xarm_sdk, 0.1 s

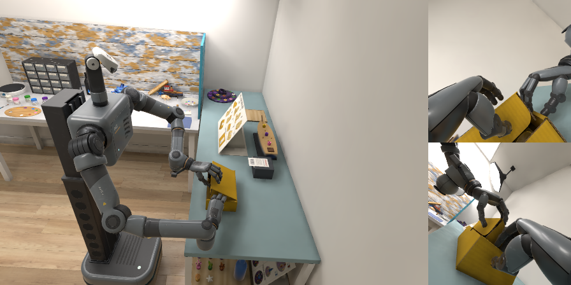R 591 -141 927, 21 79 -57, 12 56 82, 21, tips 17 28 124, 25 66 124, 6 65 125, -14 66 121. L 567 -64 989, 67 -20 -72, -70 18 -69, 46, tips 18 -14 123, 26 -77 125, 6 -77 124, -15 -77 121. Base. Camera 563 -974 1838, -1 83 -56, 100 6 7
right.set_servo_cartesian([591.5, -140.6, 927.4, 124.8, 1.0, 166.0])
right.set_gripper_position(185)
right.move_thumb(16.7, 28.2, 123.8)
right.move_index(25.2, 65.6, 124.4)
right.move_middle(5.6, 65.5, 124.6)
right.move_ring(-14.3, 65.7, 120.9)
left.set_servo_cartesian([566.7, -64.2, 989.3, -136.0, -1.3, -105.6])
left.set_gripper_position(410)
left.move_thumb(17.9, -14.2, 123.5)
left.move_index(26.3, -77.0, 124.7)
left.move_middle(5.6, -77.0, 124.3)
left.move_ring(-15.3, -76.8, 121.0)
base.move(0.0, 0.0, 0.0)

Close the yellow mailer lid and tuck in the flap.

right.set_servo_cartesian([592.1, -142.7, 916.8, 125.8, 0.2, 165.8])
right.set_gripper_position(51)
right.move_thumb(16.8, 28.3, 123.8)
right.move_index(25.1, 65.2, 124.2)
right.move_middle(5.6, 48.8, 117.6)
right.move_ring(-14.5, 66.0, 121.4)
left.set_servo_cartesian([573.3, -64.5, 976.1, -142.7, -0.9, -105.4])
left.set_gripper_position(401)
left.move_thumb(15.0, -15.4, 123.5)
left.move_index(26.2, -77.2, 124.8)
left.move_middle(5.6, -77.1, 124.2)
left.move_ring(-14.8, -76.9, 121.0)
